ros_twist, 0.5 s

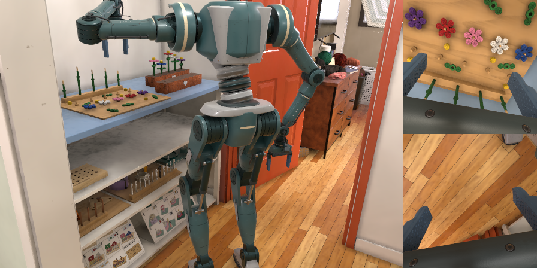R 106 -340 502, 0 0 -100, -1 100 0, 110. L 316 425 1087, 0 0 -100, -63 78 0, 110. Base. Camera -1232 601 1283, 87 -33 -36, -35 -94 1

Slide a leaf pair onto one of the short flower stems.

right_twist: {linear: {x: 0.000, y: 0.000, z: 0.000}, angular: {x: 0.00, y: 0.00, z: 0.00}}
right_gripper: {position: 0.110}
left_twist: {linear: {x: 0.006, y: -0.119, z: -0.122}, angular: {x: 0.00, y: 0.00, z: -0.42}}
left_gripper: {position: 0.057}
cmd_vel: {linear: {x: 0.000, y: 0.001}, angular: {z: 0.000}}
